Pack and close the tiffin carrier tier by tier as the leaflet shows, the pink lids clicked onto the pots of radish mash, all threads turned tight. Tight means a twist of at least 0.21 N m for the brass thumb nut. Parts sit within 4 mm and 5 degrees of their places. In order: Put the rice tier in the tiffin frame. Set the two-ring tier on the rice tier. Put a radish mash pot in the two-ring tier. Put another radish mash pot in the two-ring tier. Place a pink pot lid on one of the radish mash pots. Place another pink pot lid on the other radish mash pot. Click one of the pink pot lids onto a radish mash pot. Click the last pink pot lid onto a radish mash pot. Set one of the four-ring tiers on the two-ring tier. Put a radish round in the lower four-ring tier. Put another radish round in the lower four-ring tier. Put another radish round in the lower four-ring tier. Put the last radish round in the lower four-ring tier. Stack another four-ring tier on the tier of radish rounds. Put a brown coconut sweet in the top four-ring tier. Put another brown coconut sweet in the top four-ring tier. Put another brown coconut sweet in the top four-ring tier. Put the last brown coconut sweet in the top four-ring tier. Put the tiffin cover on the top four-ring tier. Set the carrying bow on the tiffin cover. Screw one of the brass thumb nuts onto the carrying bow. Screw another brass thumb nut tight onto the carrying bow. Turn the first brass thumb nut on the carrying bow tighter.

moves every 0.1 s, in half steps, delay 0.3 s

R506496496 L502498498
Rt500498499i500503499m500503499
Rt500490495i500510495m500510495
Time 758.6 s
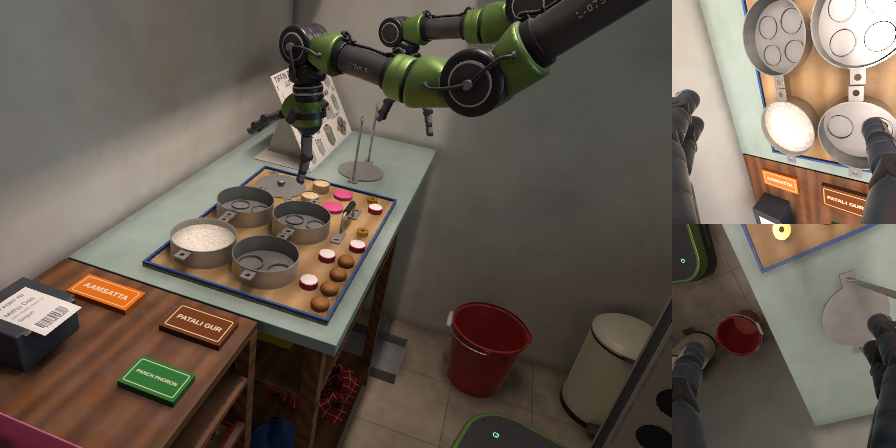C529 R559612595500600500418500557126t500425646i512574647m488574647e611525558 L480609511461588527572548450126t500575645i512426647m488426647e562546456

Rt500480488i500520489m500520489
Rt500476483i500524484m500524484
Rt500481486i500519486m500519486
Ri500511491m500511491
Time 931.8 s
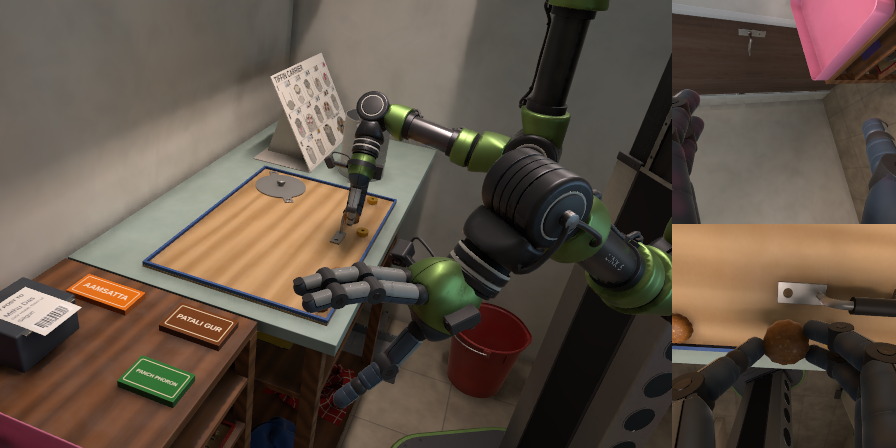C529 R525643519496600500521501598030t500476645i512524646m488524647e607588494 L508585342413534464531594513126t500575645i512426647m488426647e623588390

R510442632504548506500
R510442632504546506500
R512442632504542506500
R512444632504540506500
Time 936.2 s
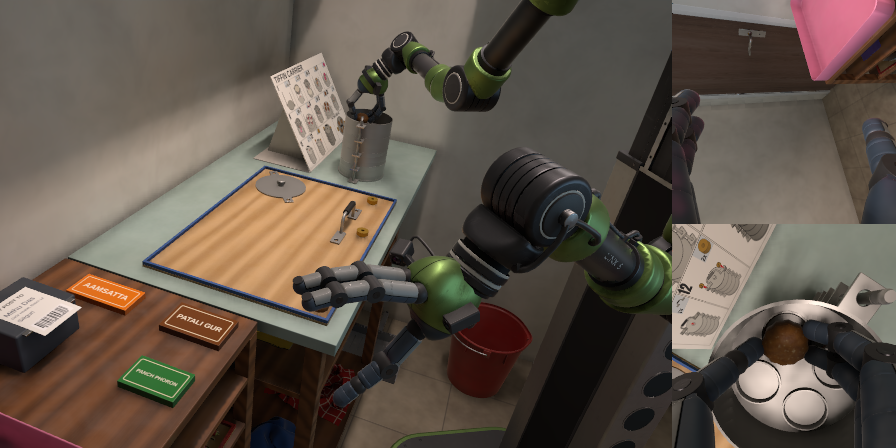C529 R533624637488596525595504531030t500476645i512523646m488523646e584572547 L508585342413534464531594513126t500575645i512426647m488426647e623588390

Ri500502500
Rm500501500
Rt500499500i500501500m500501500
Ri500501500m500501500
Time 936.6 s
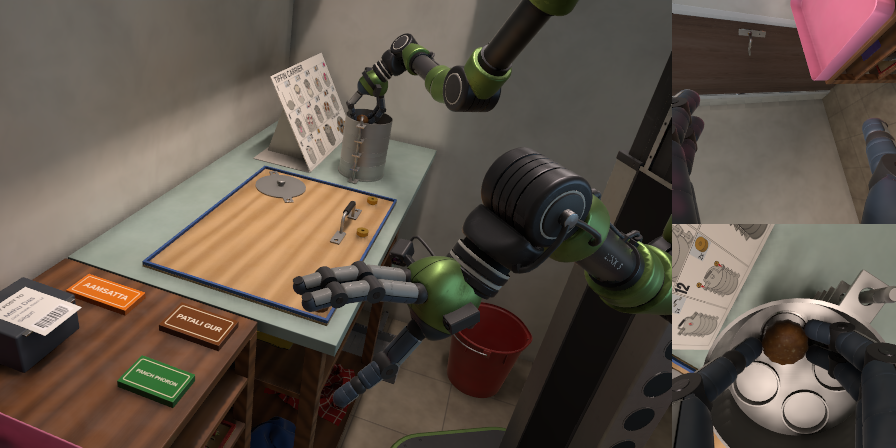C529 R533625637488596525595504530035t500473645i512525647m488525646e584572547 L508585342413534464531594513126t500575645i512426647m488426647e623588390

Rt500499500m500501500
Rm500501500
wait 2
R502480498
R502460498t500496500i500503500m500503500
R502436494
R501424484500498500500t500497500i500503500m500503500
R498432458498494500500
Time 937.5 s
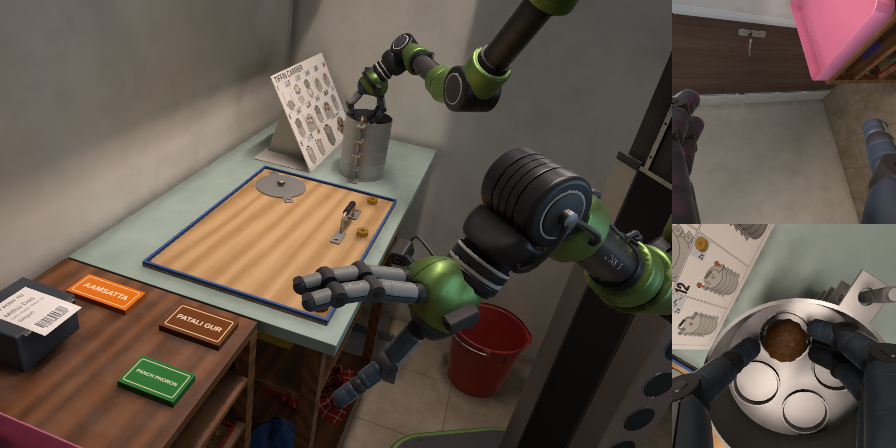C529 R533624637488596525595504530038t500472645i512527647m488527646e584572547 L508585342413534464531594513126t500575645i512426647m488426647e623588390

R496450428496492498500
R494468398494488498500
R493478378494486496500
R492484366494482496500
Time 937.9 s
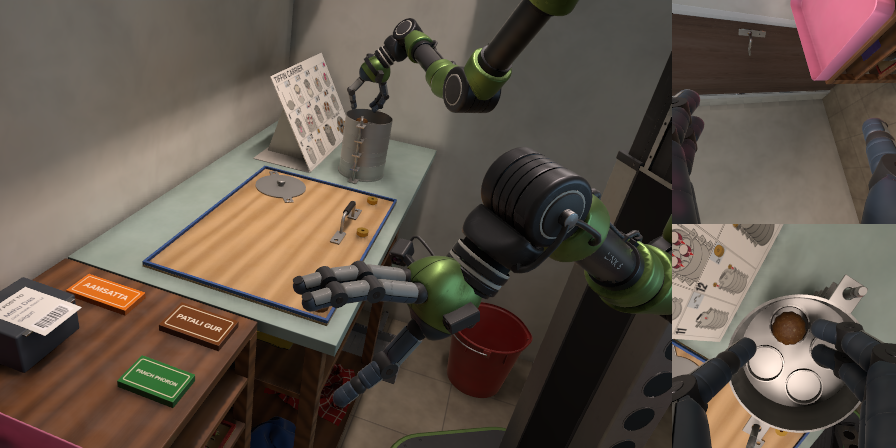C529 R533614635488596525595504532045t500468645i512530647m488530647e584573546 L508585342413534464531594513126t500575645i512426647m488426647e623588390

R492490362494480496500
R490504362494478496500
R490518364494478496500
R490530366494478496500
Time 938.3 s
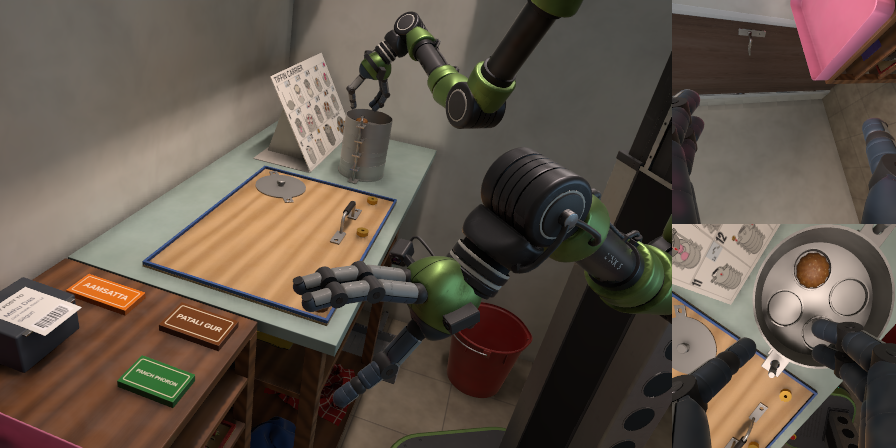C529 R531609616488597521592503539045t500468645i512530647m488530647e586579535 L508585342413534464531594513126t500575645i512426647m488426647e623588390

R492536368494476496500
R492540368494474494500
R492542368494472494500
R492542368494470494500
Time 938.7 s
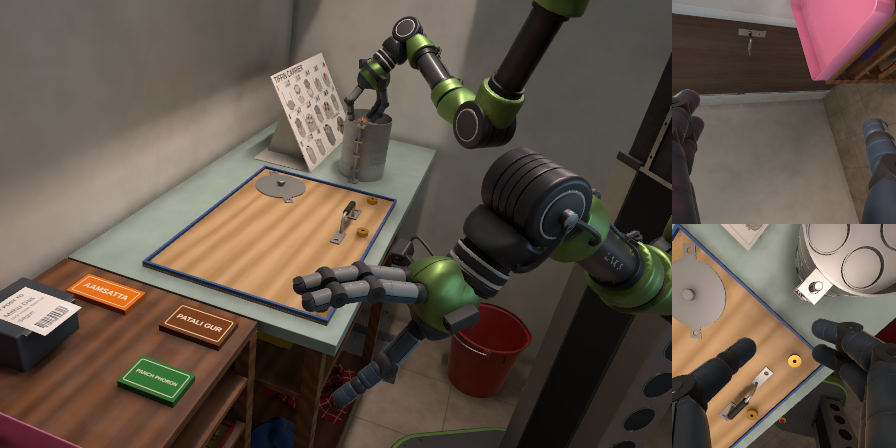C529 R529611593488598517587502550045t500468645i512530647m488530647e589584520 L508585342413534464531594513126t500575645i512426647m488426647e623588390

R492542370494470496500
R490542370494468496500
R490542370494466494500
R490542370496462494500
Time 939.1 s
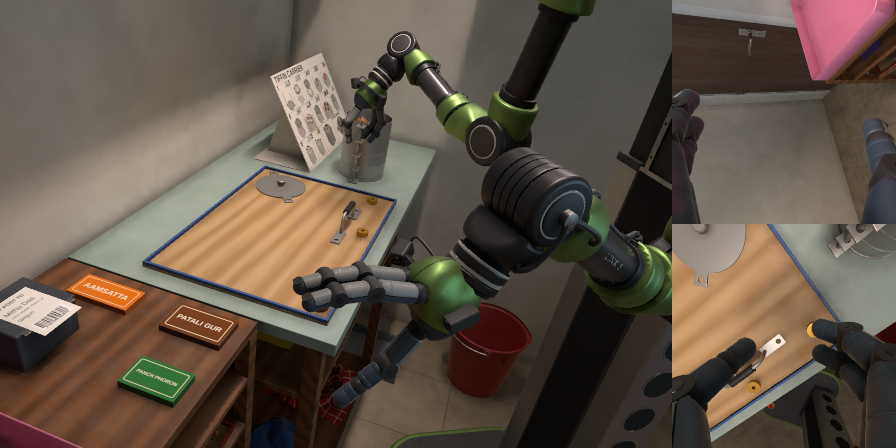C529 R527618571489599512578501563045t500468645i512530647m488530647e594587507 L508585342413534464531594513126t500575645i512426647m488426647e623588390

R492542370496460494500
R492542370496458494500
R492542370496458494500
R490542370496456494500
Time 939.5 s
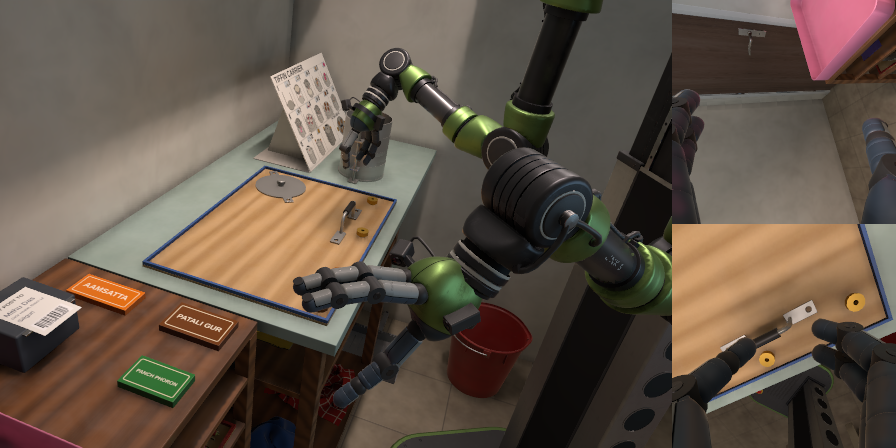C529 R525625552490599508566501575045t500468645i512530647m488530647e600588498 L508585342413534464531594513126t500575645i512426647m488426647e623588390

R490542372496454494500
R490542372496454494500
R491542374498454494500
R491542374498454494500
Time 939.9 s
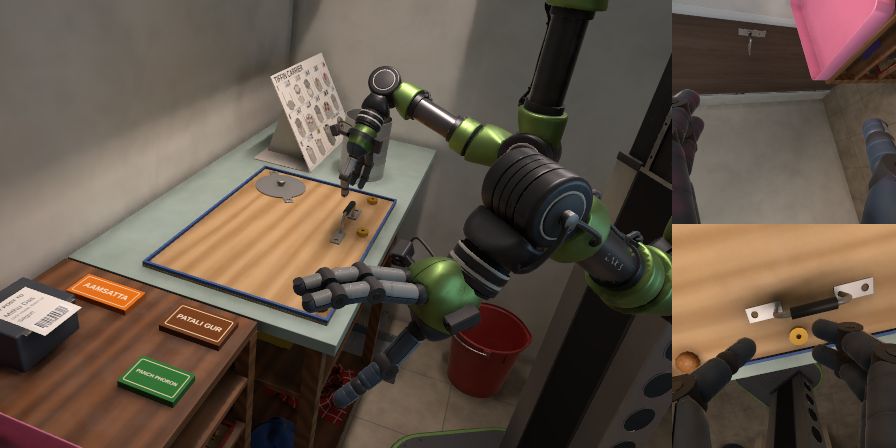C529 R523633527493600504543500590045t500468645i512530647m488530647e606588494 L508585342413534464531594513126t500575645i512426647m488426647e623588390

R491540376498454494500
R491538382498456494500
R491534390498458496500
R493528410498466498500
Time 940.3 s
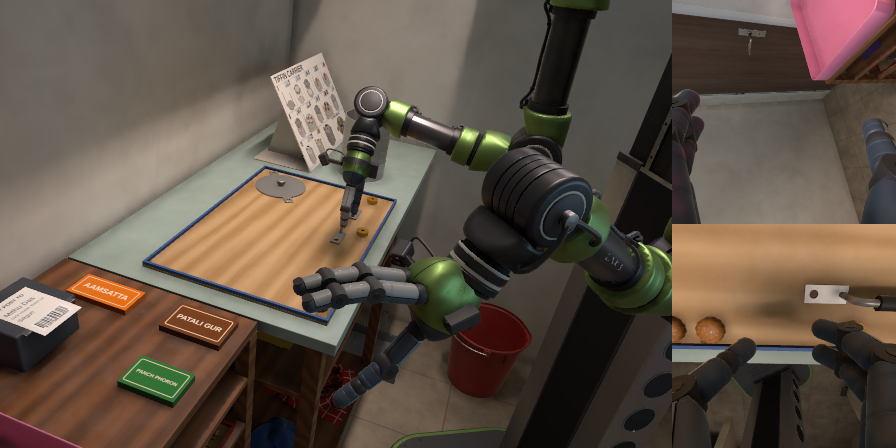C529 R521640506496600502518499598045t500468645i512530647m488530647e608588495 L508585342413534464531594513126t500575645i512426647m488426647e623588390

R494520434498476498500
R496512462
hold
hold
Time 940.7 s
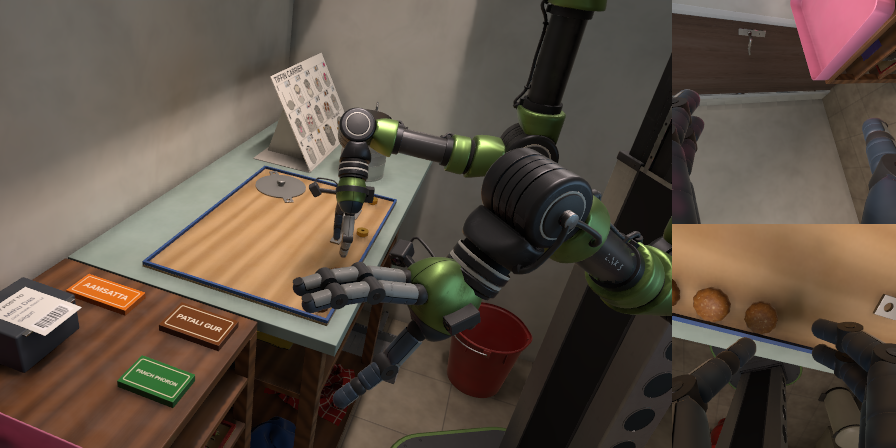C529 R519647487499600501493499600045t500468645i512530647m488530647e605588497 L508586342413534464531594513126t500575645i512426647m488426647e623588390

hold
hold
hold
hold
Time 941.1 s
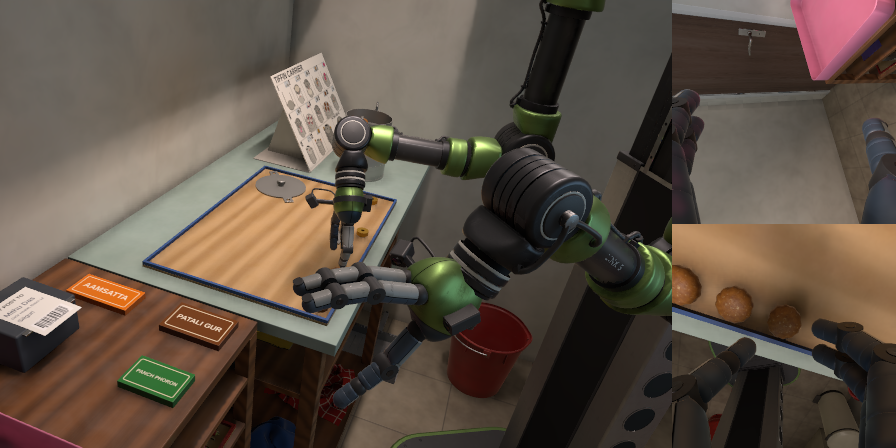C529 R519648482500600500488500599045t500468645i512530647m488530647e603588498 L508585342413534464531594513126t500575645i512426647m488426647e623588390

hold
R502498502
hold
R502500502
R502500502
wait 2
R497498486
R492498470500498500500
R485500451
R480500439
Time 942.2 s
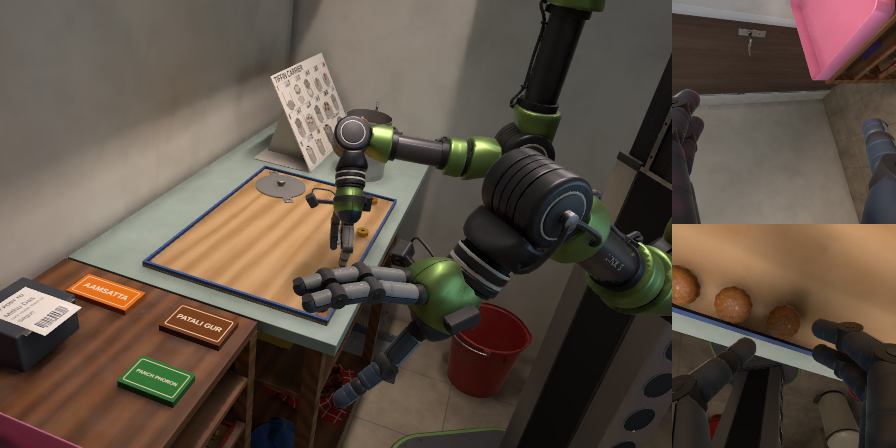C529 R519648483500600500488500599045t500468645i512530647m488530647e603588498 L508585342413534464531594513126t500575645i512426647m488426647e623588390

R480498439
R485498451500500500500
R492498470
hold
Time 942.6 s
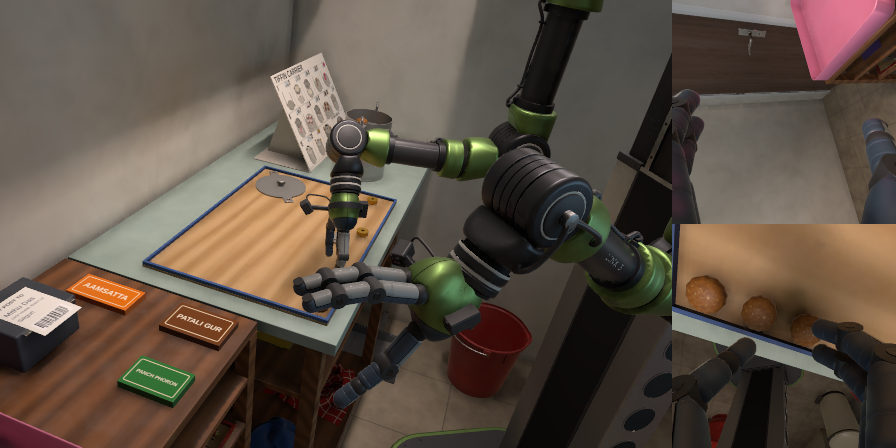C529 R516648474500600500487500599045t500468645i512530647m488530647e600588498 L508585342413534464531594513126t500575645i512426647m488426647e623588390

hold
hold
R502500500
hold
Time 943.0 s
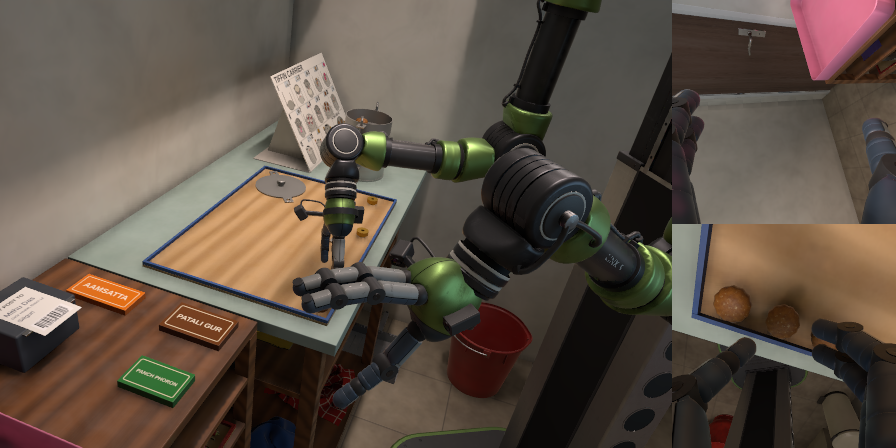C529 R514648469500600501487499599045t500468645i512530647m488530647e597588497 L508585342413534464531594513126t500575645i512426647m488426647e623588390

R502508500
R502524500
R502542500
R502556500
R502556500
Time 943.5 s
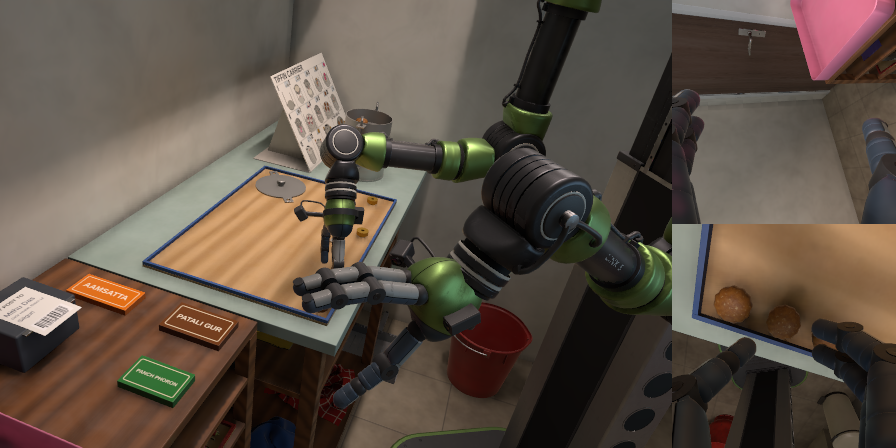C529 R514649469500600500487500599045t500468645i512530647m488530647e597588497 L508586342413534464531594513126t500575645i512426647m488426647e623588390

R502544500
R502528500
hold
hold
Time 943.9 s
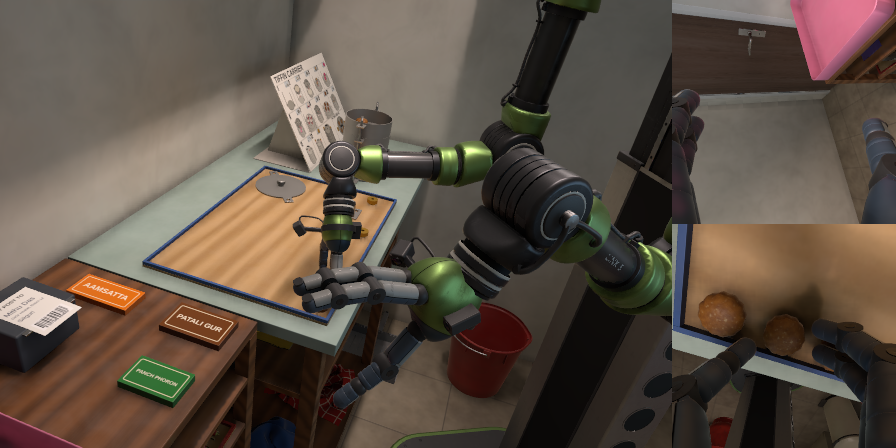C529 R514657469500600500487500599045t500468645i512530647m488530647e596588497 L508586342413534464531594513126t500575645i512426647m488426647e623588390

hold
Rt500508500i500491500m500492500
Rt500502500i500499500m500499500
Rt500505499i500496499m500496499
Rt500508498i500494499m500493499
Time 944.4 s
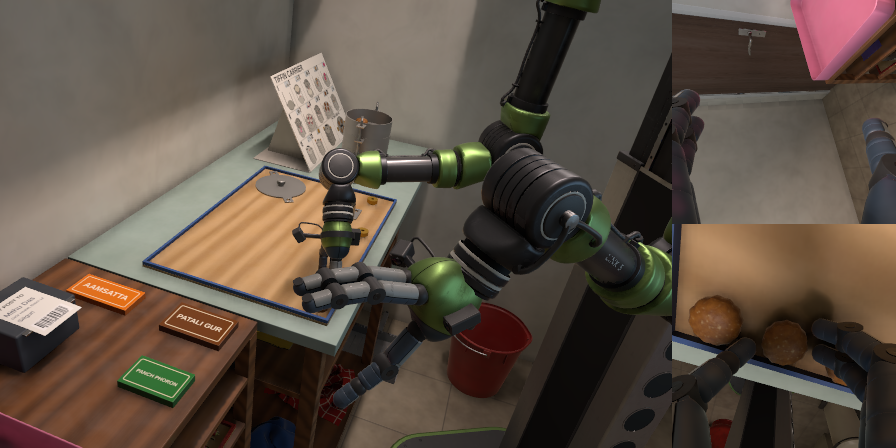C529 R514660469500600500487500599045t500468645i512530647m488530646e596588497 L508585342413534464531594513126t500575645i512426647m488426647e623588390

Rt500505500i500495500m500496500
Rt500498501m500501501
Rt500501500i500499500m500499500
Rt500505498i500497499m500496499
